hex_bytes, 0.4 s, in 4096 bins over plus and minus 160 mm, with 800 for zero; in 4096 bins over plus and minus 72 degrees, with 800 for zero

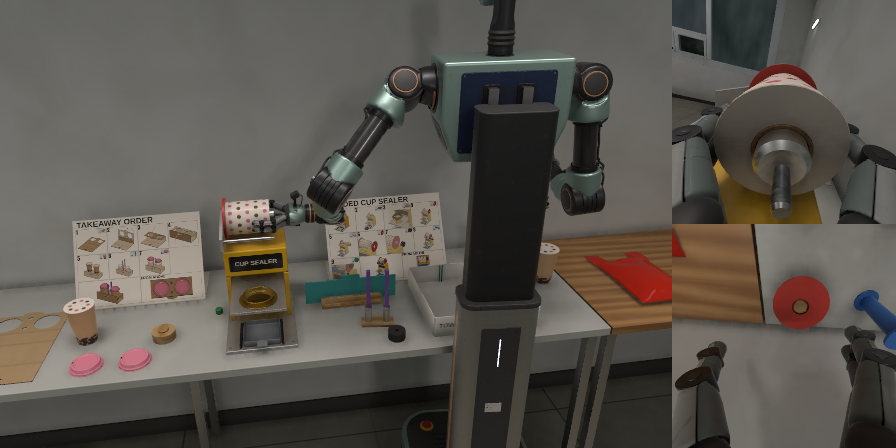R 668 804 1833, 2 95 32, -98 9 -20, 126, tips 0 -75 145, 12 74 147, -12 74 146. L -263 669 1538, -99 -5 -14, -13 -18 98, 97, tips 0 57 145, 12 -57 146, -12 -58 146. Base. Camera 1760, -1 42 91, 100 3 0

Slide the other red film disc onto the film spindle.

8B5943BB979A7E284C0008008008008008008008008008007FE7F866A8008008001658008698008007A07FF8007A47FF800800800
